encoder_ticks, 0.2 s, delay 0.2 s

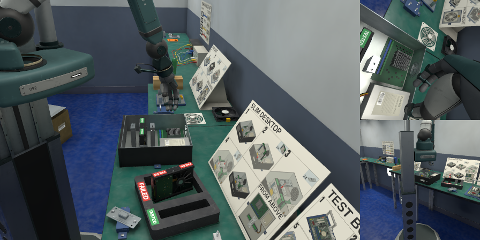R joints -64 44 116 0 -44, 275 416 202, 32 -30 -90, -17 92 -36, 33, tips 15 22 125, 24 71 125, 7 71 125. Torso joints 857. Base. Camera 832 -374 661, -48 74 -47, 83 55 2
1318,2547,3369,2043,1552,33,15,22,125,24,71,125,7,71,125,857,0,0,2048

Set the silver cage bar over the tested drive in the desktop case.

1376,2557,3451,1762,1747,34,15,22,125,24,71,125,7,71,125,857,0,0,2048
